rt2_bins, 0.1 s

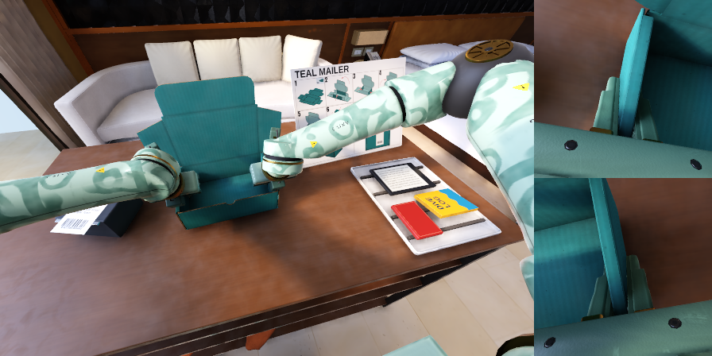R 577 -134 38, 52 -1 -85, 0 -100 1, 9. L 592 101 36, 52 -1 -85, -1 -100 1, 9. Base. Head -16 46. Camera 198 -22 453, 67 -19 -72, -27 -96 0

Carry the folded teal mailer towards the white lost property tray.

0 129 128 127 128 128 128 255 129 128 127 128 128 128 255 128 128 128 128 128
